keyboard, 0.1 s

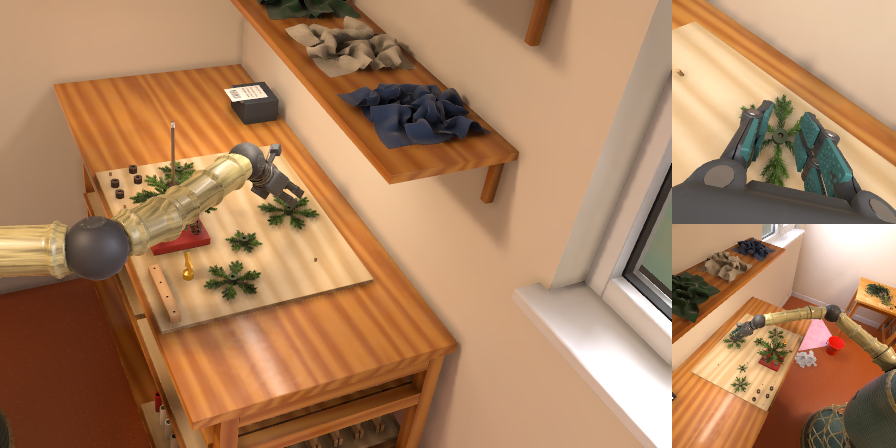R 15 1185 1657, 45 72 53, 76 1 -65, 39. Camera 2084, 7 61 79, 99 -12 0

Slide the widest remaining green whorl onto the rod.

> d1 f2 w1
